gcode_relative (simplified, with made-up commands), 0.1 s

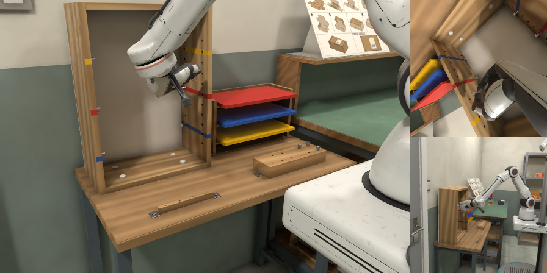R 693 76 299, 38 -92 0, 78 33 -54, 0, tips 24 52 154, 26 79 156, 9 62 99, -14 58 89, -31 57 80. Base. Camera -181 561 480, 80 -49 -35, -52 -85 0

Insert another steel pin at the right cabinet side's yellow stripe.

G91 G1 X20.2 Y3.5 Z11.8 A-2.5 B2.0 C2.0 S0.0
